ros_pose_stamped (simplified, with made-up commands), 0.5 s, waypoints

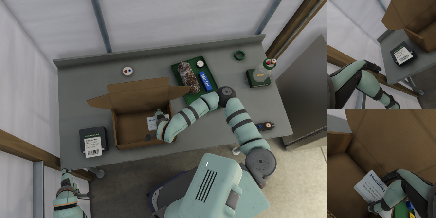R 442 -18 129, 0 -1 -100, 95 -30 0, 60, tips 13 4 105, 18 76 106, 4 77 105. L 359 414 200, 0 0 -100, -100 0 0, 81, tips 13 10 103, 18 -89 104, 3 -89 105. Base. Camera 135 169 1283, 29 -19 -94, -47 -88 4
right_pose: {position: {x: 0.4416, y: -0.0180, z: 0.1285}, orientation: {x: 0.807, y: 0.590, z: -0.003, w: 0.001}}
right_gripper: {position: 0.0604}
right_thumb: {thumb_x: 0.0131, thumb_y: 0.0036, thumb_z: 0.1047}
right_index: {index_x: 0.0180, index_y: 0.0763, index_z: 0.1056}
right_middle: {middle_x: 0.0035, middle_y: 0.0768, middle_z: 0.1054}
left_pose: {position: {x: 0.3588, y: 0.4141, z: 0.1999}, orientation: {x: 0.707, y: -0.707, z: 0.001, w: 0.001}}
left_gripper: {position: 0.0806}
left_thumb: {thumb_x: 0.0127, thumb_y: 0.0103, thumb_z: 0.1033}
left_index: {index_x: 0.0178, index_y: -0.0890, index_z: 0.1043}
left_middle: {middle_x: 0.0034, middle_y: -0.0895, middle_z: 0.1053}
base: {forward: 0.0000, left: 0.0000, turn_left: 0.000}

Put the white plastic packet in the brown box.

right_pose: {position: {x: 0.4835, y: -0.0288, z: 0.0374}, orientation: {x: 0.812, y: 0.583, z: 0.000, w: -0.001}}
right_gripper: {position: 0.0458}
right_thumb: {thumb_x: 0.0137, thumb_y: 0.0133, thumb_z: 0.1047}
right_index: {index_x: 0.0178, index_y: 0.0701, index_z: 0.1059}
right_middle: {middle_x: 0.0035, middle_y: 0.0735, middle_z: 0.1053}
left_pose: {position: {x: 0.3594, y: 0.4135, z: 0.1998}, orientation: {x: 0.707, y: -0.707, z: 0.000, w: 0.000}}
base: {forward: 0.0001, left: 0.0000, turn_left: 0.000}
